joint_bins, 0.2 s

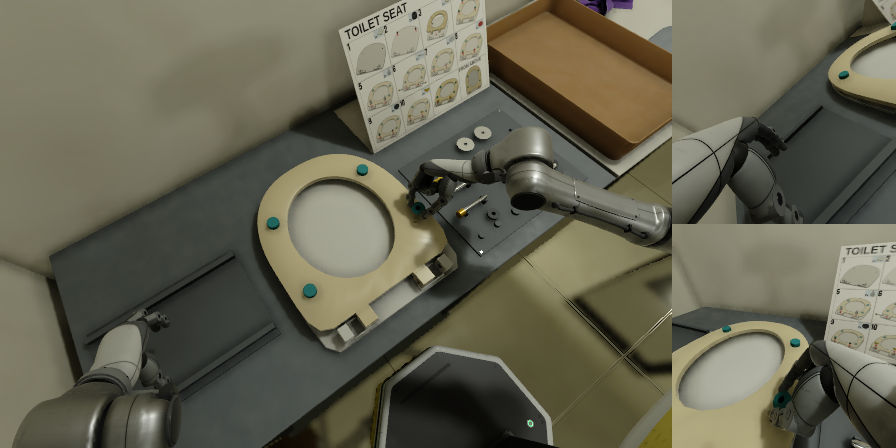R joints 4 28 -31 116 30 -56 48, 518 -109 60, -10 56 -82, 99 9 -6, 13, tips 15 28 134, 17 66 135, 7 48 69, -11 46 62. L joints -1 57 -14 113 43 -55 20, 535 455 102, 0 -1 -100, -98 18 0, 83, tips 10 -1 134, 25 -101 135, 7 -101 136, -11 -43 71. Torso joints 844. Base. Camera 295 226 711, 40 -22 -89, -56 -83 -4

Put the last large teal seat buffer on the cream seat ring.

141 131 111 132 110 105 121 0 128 129 127 128 127 127 128 128 128 128 128 127 128 128 128 128 128 128 128 206 128 128 128 128 128 128 128 128 128 128 128 128 128 128 128 128
